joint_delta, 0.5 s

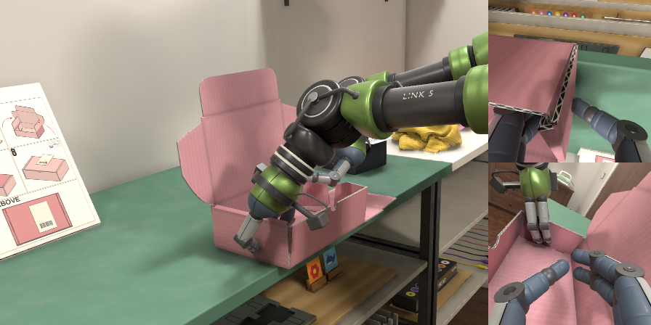R joints -3 5 67 55 -92 -40, 495 12 921, 37 90 -24, 81 -19 55, 3, tips 0 -9 143, 12 11 145, -12 11 145. L joints -13 -9 90 -39 -59 -65, 500 167 851, 45 -24 -86, 25 96 -13, 5, tips 0 9 141, 12 -14 146, -12 -13 146. Torso joints 778. Base. Camera 112 851 1189, 49 -83 -26, -87 -49 -6

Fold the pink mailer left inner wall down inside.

R387525566316597454499t500497502i500499502m500500502 L500499501500500501495t500484493i500516493m500517493 B500500500
